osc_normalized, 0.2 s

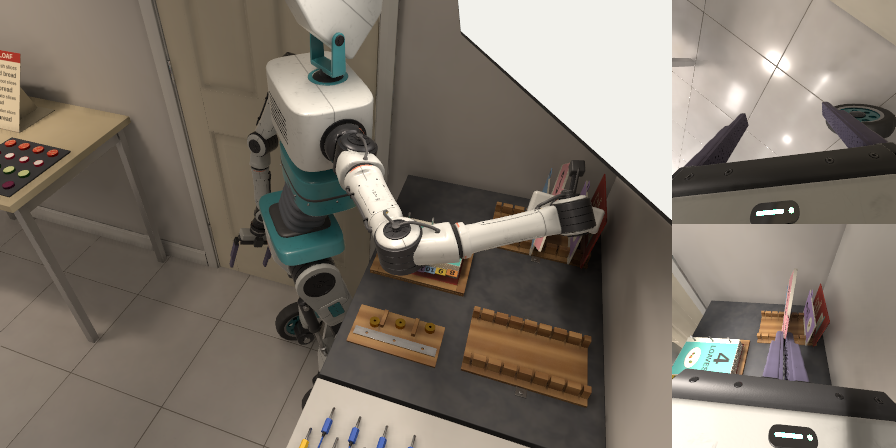R 432 -482 1138, 52 62 -58, 73 -68 -8, 4. L -181 327 393, -34 0 -94, 94 3 -34, 128. Base. Camera -299 -1128 1860, 24 71 -67, 94 -33 -2

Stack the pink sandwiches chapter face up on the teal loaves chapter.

[-0.094, 0.118, 0.043, 0.174, 0.040, -0.139, 0.99, 0.000, 0.000, 0.000, 0.000, 0.000, 0.000, -1.00, 0.000, 0.000, 0.000]
